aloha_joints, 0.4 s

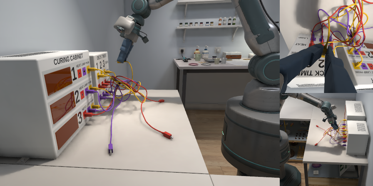R joints -14 21 91 15 46 -10, 639 197 219, 32 27 -91, -30 94 17, 10. Torso joints 38. Base. Camera 164 904 314, 45 -84 -30, -88 -47 -3
[-0.242, 0.360, 1.595, 0.258, 0.806, -0.175, 0.11, 0.038, 0.000, 0.000, 0.000]

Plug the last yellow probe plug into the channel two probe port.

[-0.249, 0.497, 1.431, 0.293, 0.850, -0.269, 0.00, 0.038, 0.000, 0.000, 0.000]
